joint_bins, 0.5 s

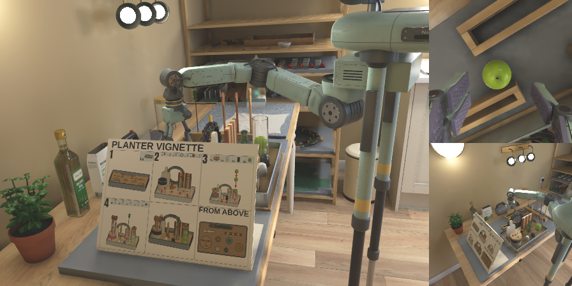R joints 20 103 -89 82 -77 93 -107, 765 212 131, 0 -1 -100, -19 -98 1, 72. Torso joints 617. Base. Camera -116 1152 625, 56 -74 -37, -81 -58 -7

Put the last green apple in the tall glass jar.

126 124 124 131 124 123 132 153 128 128 128 128
